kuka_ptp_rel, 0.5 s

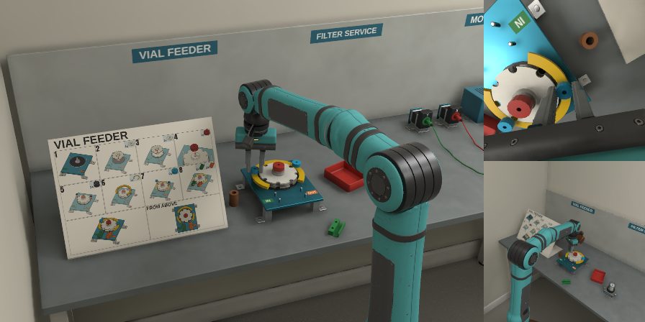R joints 23 2 100 0 78 32, 625 -245 92, 0 0 -100, 82 57 0, 24. Camera -206 934 1012, 51 -68 -53, -79 -61 2

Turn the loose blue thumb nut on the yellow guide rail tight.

PTP_REL {A1 0.04, A2 0.03, A3 -0.03, A4 0.02, A5 0.04, A6 55.50}
GRIP(14.9)
